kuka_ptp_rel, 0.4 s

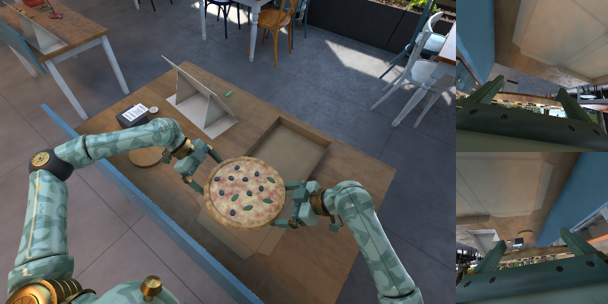R joints 85 42 -61 94 138 -91 -15, 523 -107 277, -2 70 -71, -100 -2 1, 110. L joints 111 46 -98 95 150 -69 -33, 522 109 281, 1 -70 -72, 100 0 1, 110. Torso joints 301. Base. Camera 197 -88 924, 54 25 -80, 42 -91 0

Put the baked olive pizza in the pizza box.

R: PTP_REL {A1 0.06, A2 -0.12, A3 -0.06, A4 -0.01, A5 -0.08, A6 0.02, A7 0.11}
L: PTP_REL {A1 -0.05, A2 0.12, A3 0.03, A4 -0.01, A5 0.07, A6 -0.06, A7 -0.11}
L: GRIP(109.8)
SET_base({forward -3.6, left -17.4, turn_left 0.54})
